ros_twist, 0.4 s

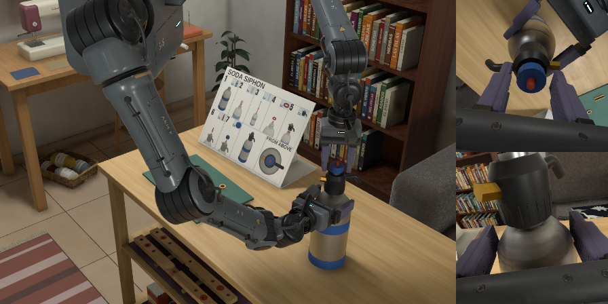R 482 80 983, 52 85 -7, 85 -52 0, 90. L 481 80 1083, 0 0 -100, -100 -7 0, 49. Base. Camera 438 -1180 1847, -16 85 -51, 98 18 0

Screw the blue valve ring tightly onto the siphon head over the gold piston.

right_twist: {linear: {x: 0.000, y: 0.000, z: 0.000}, angular: {x: 0.00, y: 0.00, z: 0.00}}
right_gripper: {position: 0.081}
left_twist: {linear: {x: 0.001, y: -0.001, z: 0.000}, angular: {x: 0.00, y: 0.00, z: 2.11}}
left_gripper: {position: 0.049}
cmd_vel: {linear: {x: 0.000, y: 0.000}, angular: {z: 0.000}}
